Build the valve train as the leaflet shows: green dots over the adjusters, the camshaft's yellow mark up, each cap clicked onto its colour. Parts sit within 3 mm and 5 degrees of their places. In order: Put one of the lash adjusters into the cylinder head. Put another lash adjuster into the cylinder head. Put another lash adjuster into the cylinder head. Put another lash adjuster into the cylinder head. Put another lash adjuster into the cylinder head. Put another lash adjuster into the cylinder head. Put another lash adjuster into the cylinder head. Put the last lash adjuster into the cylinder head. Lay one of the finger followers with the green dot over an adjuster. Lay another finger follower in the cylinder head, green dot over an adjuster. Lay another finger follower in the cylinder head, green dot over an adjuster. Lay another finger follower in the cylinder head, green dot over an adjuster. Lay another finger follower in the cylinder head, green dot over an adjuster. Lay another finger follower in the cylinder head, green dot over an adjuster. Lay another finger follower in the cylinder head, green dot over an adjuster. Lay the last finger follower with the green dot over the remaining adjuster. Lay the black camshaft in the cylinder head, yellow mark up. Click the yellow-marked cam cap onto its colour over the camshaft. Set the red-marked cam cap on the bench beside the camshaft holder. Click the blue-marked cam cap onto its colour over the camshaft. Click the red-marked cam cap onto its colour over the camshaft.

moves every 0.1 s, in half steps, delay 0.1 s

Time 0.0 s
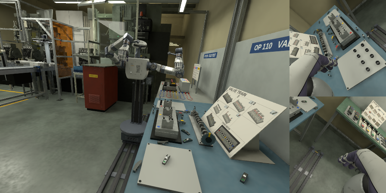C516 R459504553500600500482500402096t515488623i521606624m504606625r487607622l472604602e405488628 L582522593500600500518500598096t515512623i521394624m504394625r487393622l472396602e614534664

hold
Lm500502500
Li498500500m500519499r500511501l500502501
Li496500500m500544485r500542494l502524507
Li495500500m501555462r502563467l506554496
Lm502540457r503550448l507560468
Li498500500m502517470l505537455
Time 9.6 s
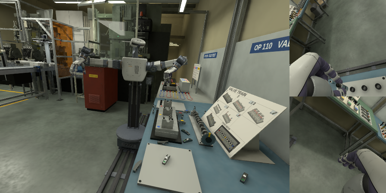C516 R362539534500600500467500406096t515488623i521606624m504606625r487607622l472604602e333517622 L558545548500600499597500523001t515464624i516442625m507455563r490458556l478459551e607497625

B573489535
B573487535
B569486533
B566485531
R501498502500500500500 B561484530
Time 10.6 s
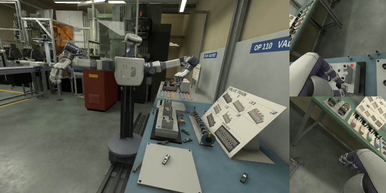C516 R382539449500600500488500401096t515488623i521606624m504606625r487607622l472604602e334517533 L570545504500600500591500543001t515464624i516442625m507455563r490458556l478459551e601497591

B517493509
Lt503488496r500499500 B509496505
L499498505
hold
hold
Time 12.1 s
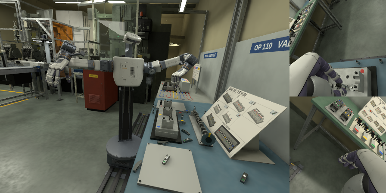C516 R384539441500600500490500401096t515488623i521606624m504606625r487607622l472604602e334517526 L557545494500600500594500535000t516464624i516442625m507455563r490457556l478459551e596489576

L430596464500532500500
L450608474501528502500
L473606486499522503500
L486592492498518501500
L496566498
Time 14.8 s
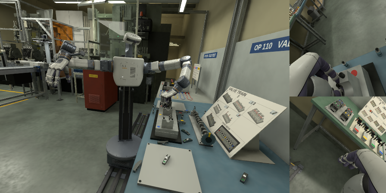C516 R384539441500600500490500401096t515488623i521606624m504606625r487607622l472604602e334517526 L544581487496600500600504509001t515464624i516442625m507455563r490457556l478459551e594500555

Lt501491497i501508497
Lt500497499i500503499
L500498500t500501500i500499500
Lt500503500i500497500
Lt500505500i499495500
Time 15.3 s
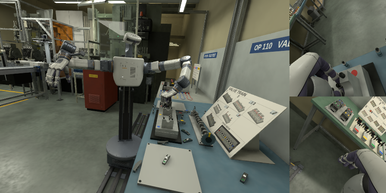C516 R384539441500600500490500401096t515488623i521606624m504606625r487607622l472604602e334517526 L544581487496600500600504509003t515466624i516440626m507455563r490457556l478459551e594500555

Lt500507500i499492500m500502503r500502503l500501501
Li499494500m500501504r500503504l500502505
Lt500503500i500497500m500501508r500502506l500501504
Lm500500505l500501503
L500498500l501500502
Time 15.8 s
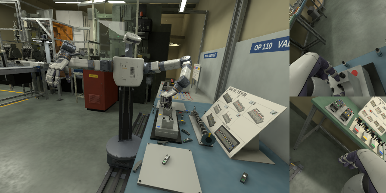C516 R384539441500600500490500401096t515488623i521606624m504606625r487607622l472604602e334517526 L544581487496600500600504509013t515473624i515433626m507457569r490460561l478460555e594500555

L500496500i500501500m499500502r500500502
L500492500r500500502l500500502
L500486500m500500502r500500502l500500502
L500470500m500500502r500500502
L500452500m500500502l501500502e497476511
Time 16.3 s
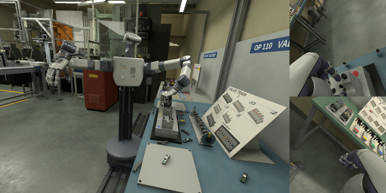C516 R384539441500600500490500401096t515488623i521606624m504606625r487607622l472604602e334517526 L545578487496600500600504509012t515473624i515433626m506457572r490460565l478461558e594499556

L500430500m500500502e496466516
L498414501
L498400501
L500398500
L502412499
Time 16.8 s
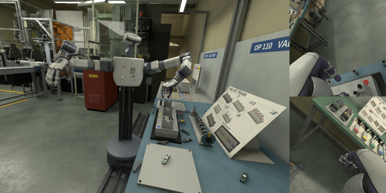C516 R384539441500600500490500401096t515488623i521606624m504606625r487607622l472604602e334517526 L544557487496600499600504509012t515473624i515434626m507457574r490460566l479461560e593491561

L500432500
L499452498
L499464498
L500480500
hold
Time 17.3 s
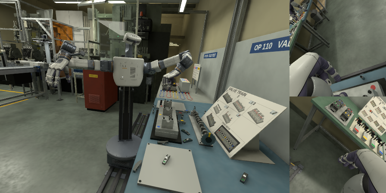C516 R384539441500600500490500401096t515488623i521606624m504606625r487607622l472604602e334517526 L544546487496600500600504509012t515473624i515434626m507457574r490460566l479461560e592487563

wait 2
R500496500 L500496500
R500486500e500484500 L500486500e500482500
R500468500e500466500 L500468500e500464500
R500452500e500450500 L500452500e499450498
R498442501e502448499 L500444500e498448501
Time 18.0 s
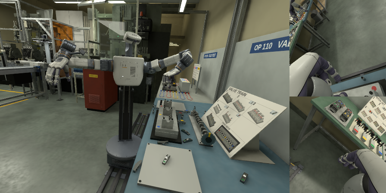C516 R384535441500600500490500401096t515488623i521606624m504606625r487607622l472604602e334512526 L544541487496600500600504509012t515473624i515434626m507457574r490460566l479461560e592482563

R500442500e501450497 L500442500e498450501
R500448500e501454497 L500450500e500452500
R500454500e500454500 L500454500e500454500
R500454500e500454500 L500454500e500454500
R500456500e500454500 L500456500e500456500
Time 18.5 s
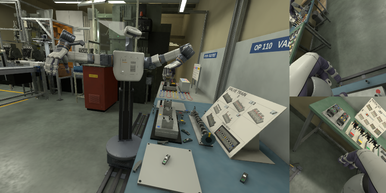C516 R384522441500600500490500401096t515488623i521606624m504606625r487607622l472604602e334500525 L544529487496600500600504509012t515473624i515434626m507457574r490460566l479461560e592470563

R500458500e500456500 L500456500e500456500
R500460500e498456501 L500460500e500456500
R500472500e498460504 L500472500e502462499
R500486500
hold
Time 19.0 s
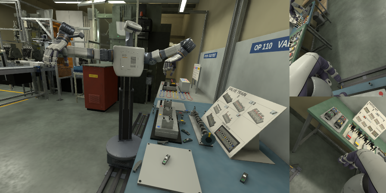C516 R384513442500600500490500401096t515488623i521606624m504606625r487607622l472604602e334491526 L544520487496600500600504509012t515473624i515434626m507457574r490460566l479461560e592461562

hold
hold
hold
hold
L500498500 B503499504
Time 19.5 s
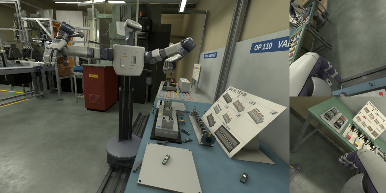C516 R384513441500600500490500401096t515488623i521606624m504606625r487607622l472604602e334491526 L544520487496600500600504509012t515473624i515434626m507457574r490460566l479461560e592461562

B510496515
B520492530
B530488544
B539483556
B545478565
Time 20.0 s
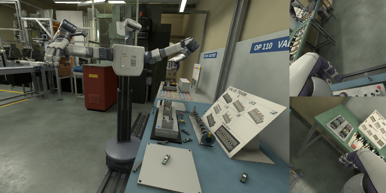C516 R400513422500600500502500400096t515488623i521606624m504606625r487607622l472604602e341491500 L554519486496600499598504520012t515473624i515434626m507457574r490460566l479461560e593461566

B549474573
B551470577
B550466579
B546464577
B542464573
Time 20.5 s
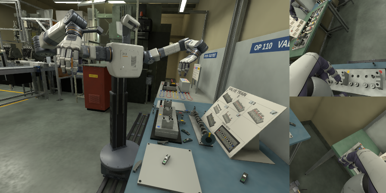C516 R437513386500600500526500403096t515488623i521606624m504606625r487607622l472604602e358491453 L571520485496600498590504543012t515473624i515434626m507457574r490460566l479461560e589461572

B536466566
B529470556
B521476544
B514483530
B507491516
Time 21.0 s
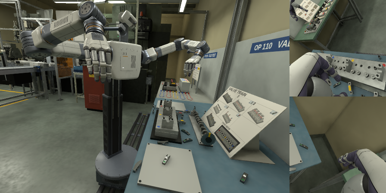C516 R468514364500600500545500411096t515488623i521606624m504606625r487607622l472604602e380491411 L579520488497600498579504561012t515473624i515434626m507457574r490460566l479461560e579461578

hold
hold
hold
hold
hold
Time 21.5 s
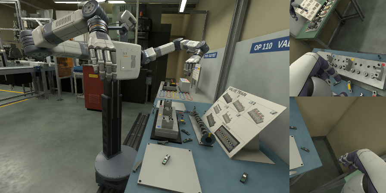C516 R471513364500600500546500411096t515488623i521606624m504606625r487607622l472604602e383491406 L580520490497600498578504562012t515473624i515434626m507457574r490460566l479461560e578461579

hold
hold
hold
hold
hold
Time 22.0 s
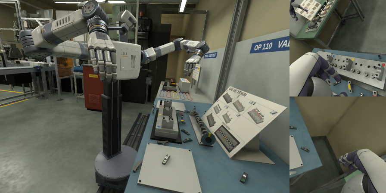C516 R471513363500600500546500411096t515488623i521606624m504606625r487607622l472604602e383491406 L580520489497600498578504562012t515473624i515434626m507457574r490460566l479461560e578461579

hold
L501500502
L505500509503496498500
L510500522508492498500
L517502536511486496500
L523502554518480494500
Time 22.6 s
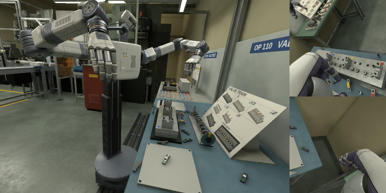C516 R471513363500600500546500411096t515488623i521606624m504606625r487607622l472604602e383491406 L581520492498600501576501565012t515473624i515434626m507457574r490460566l479461560e577460581

L529504569521472492500
L534504582525464492500e482506557
L535508591527458491500e480514565
L535512598529452490500e478518569
L530516603531448489500e474522574
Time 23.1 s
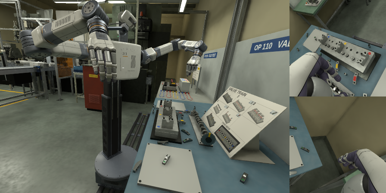C516 R471513363500600500546500411096t515488623i521606624m504606625r487607622l472604602e383491406 L588521511502598519556483581012t515473624i515434626m507457574r490460566l479461560e572462595

L528520602531442489500e474532574
L523526598528438488500
L520532588525434488500
L515538577521432488500
L510542561518432487500
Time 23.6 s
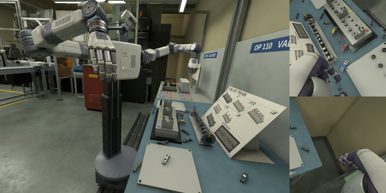C516 R471513363500600500546500411096t515488623i521606624m504606625r487607622l472604602e383491406 L594527534495592540508461592012t515473624i515434626m507457574r490460566l479461560e567474612

L507544543512432486500e486574539
L506542522509434483500e492576526
L505538501502438480500e497580515
L504534484497440479500e504582502
L504526467491444477500e510574489
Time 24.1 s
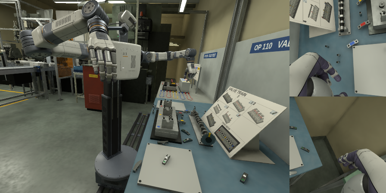C516 R471513363500600500546500411096t515488623i521606624m504606625r487607622l472604602e383491406 L596537541484590540455458579012t515473624i515434626m507457574r490460566l479461560e565493618

L502518457487446478500e512574481
L502506445484452477500e517566474
L501500439481456479500e521560464
L502492436478462478500e522550462
L498486438477468481500e520540463
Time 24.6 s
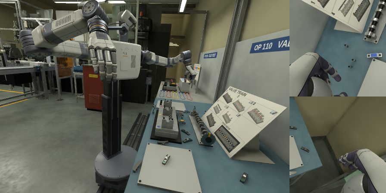C516 R471513363500600500546500411096t515488623i521606624m504606625r487607622l472604602e383491406 L596539529488597522421477557012t515473624i515434626m507457574r490460566l479461560e569508611

L499480443477472481500e518534464
L497478451479478484500e516524468
L497482460481482488500e512522470
L498484469486488492500e510512478
L498490480491492493500
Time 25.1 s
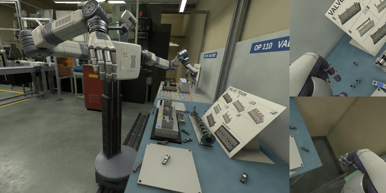C516 R471513363500600500546500411096t515488623i521606624m504606625r487607622l472604602e383491406 L596535517498600504410496543012t515473624i515434626m507457574r490460566l479461560e572514604

hold
hold
hold
L498494501498504501500t500505500i500495500
L494490501498508501500
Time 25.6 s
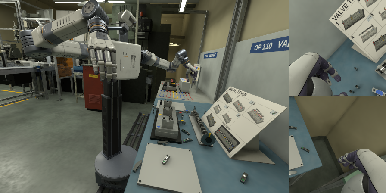C516 R471513363500600500546500411096t515488623i521606624m504606625r487607622l472604602e383491406 L596534514500600500408500540013t515473624i515434626m507457574r490460566l479461560e573515602

L480486502500516500500
L465490504500524500500
L450492506500534500500
L440496508500544500500
L431500508500552500500
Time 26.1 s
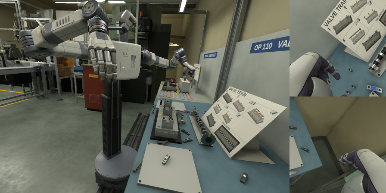C516 R471513363500600500546500411096t515488623i521606624m504606625r487607622l472604602e383491406 L588532515500600500420500559020t515478624i515429626m506457574r490460566l479461560e570507610

L428504508500558500500
L427506506501562502500e446342555
L430506507499564503500e446370539
L434508506498564501500e452408528
L439508506497562502500
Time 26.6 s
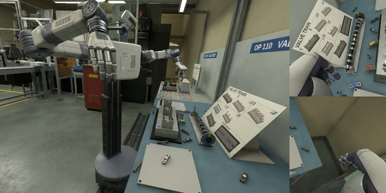C516 R471513363500600500546500411096t515488623i521606624m504606625r487607622l472604602e383491406 L571533517501600501458500591020t515478624i515429626m506457574r490460566l479461560e559478622

L440514508498564501500
L441514507498564501500
L443516506498564501500
L445518505499562503500
L446522506501564502500
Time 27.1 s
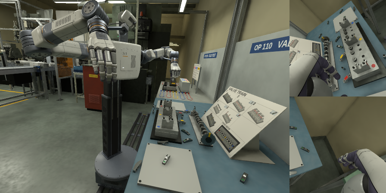C516 R471513363500600500546500411096t515488623i521606624m504606625r487607622l472604602e383491406 L557536519500600499509501600020t515478624i515429626m506457574r490460566l479461560e556476624

L448524507500564500500
L450526506500564500500
L449528504500564500500
L451532503500564500500
L454536504500564500500
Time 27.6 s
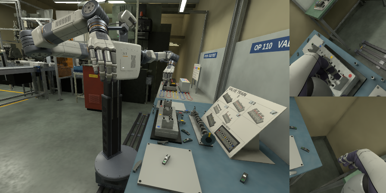C516 R471513363500600500546500411096t515488623i521606624m504606625r487607622l472604602e383491406 L544543520500600499558500582020t515478624i515429626m506457574r490460566l479461560e563489620

L456538505501564502500
L459540506500562500500
L461546504500562500500
L464550505500562500500
L465554504502564499500
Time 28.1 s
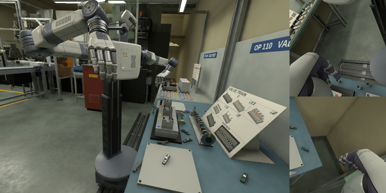C516 R471513363500600500546500411096t515488623i521606624m504606625r487607622l472604602e383491406 L535553521500600499591501542020t515478624i515429626m506457574r490460566l479461560e570512609

L467556503502564499500
L473560502502564499500
L476564503500562500500
L480570502500562500500
L484572500500558500500
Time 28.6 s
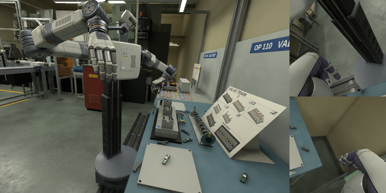C516 R471513363500600500546500411096t515488623i521606624m504606625r487607622l472604602e383491406 L528568522499600499600500491020t515478624i515429626m506457574r490460566l479461560e571531594

L488570500500552500500
L493564500500544500500
L496552500500532500500
L498538501499522498500
L498524501
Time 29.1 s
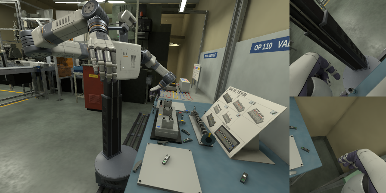C516 R471513363500600500546500411096t515488623i521606624m504606625r487607622l472604602e383491406 L526581522499600500592501460020t515478624i515429626m506457574r490460566l479461560e569539586

L500514500
L500506500500500500500
hold
hold
hold
L500516500t501496501i500506500
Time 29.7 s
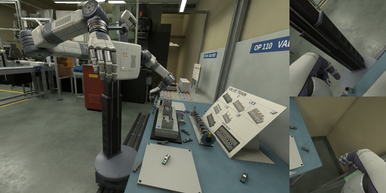C516 R471513363500600500546500411096t515488623i521606624m504606625r487607622l472604602e383491406 L526584522500600499590500457020t515478624i515429626m506457574r490460566l479461560e569541585

L500532500501500502500
L500542500t500495500i500506500
L500536500t500494500i500506500
L500526500t500494500i500506500
L500516500t500495500i500506500
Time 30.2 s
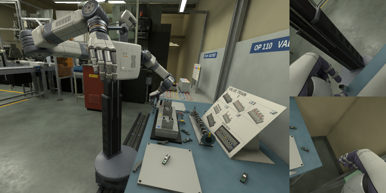C516 R471513363500600500546500411096t515488623i521606624m504606625r487607622l472604602e383491406 L526591522499600500590501457007t515470625i515438626m506457574r490460566l479461560e567543586

L500508500t500495500i501506500
Lt500495500i501506500
Lt500494500i501507500
Lt500496498i501505498
Lt500492497i501509496m500500498r500500498l500500498
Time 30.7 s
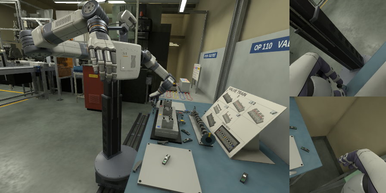C516 R471513363500600500546500411096t515488623i521606624m504606625r487607622l472604602e383491406 L526592522499600500590501457001t515466625i516443627m506457574r490460566l479461560e567543586

L500500500t501487495i502512494m500500497r500500497
L500492500i502512496m500500497r500500497l501500497
L500480500m500500497r500500497
L502462499500496500500t501489497i502512496m500500497r500500497l501500497
L501444495500492500500m500500497r500500497
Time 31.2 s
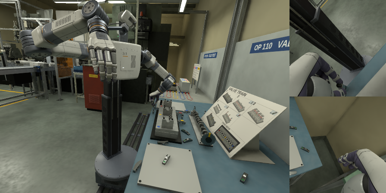C516 R471513363500600500546500411096t515488623i521606624m504606625r487607622l472604602e383491406 L526590522499600500590501457000t515465624i516443626m507457570r490460562l480461556e567543586

L505422485500486500500
L511408471500480500500m500500497r500500497l500500498
L524404442500474500500
L533410411500468500500t502488496m500500497l500500498
L543430384500462500500m500500497r499499498l500499498
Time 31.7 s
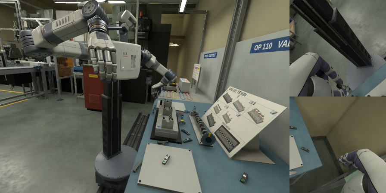C516 R471513363500600500546500411096t515488623i521606624m504606625r487607622l472604602e383491406 L529571515499600499596500471000t515465624i516444626m507456566r491460558l479461553e571538582

L548456372500462500500
L548486369500464500500
L547510375500466500500m500499499r500498499l500499499
L537540402500472500500
L526560434501480497500
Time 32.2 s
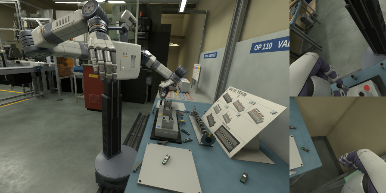C516 R471513363500600500546500411096t515488623i521606624m504606625r487607622l472604602e383491406 L541565483499600500600501503001t516465624i516444626m507456563r490458556l478459551e573540557

L513562467499488498500
L506548487
L502530499
L500518500499498498500
hold
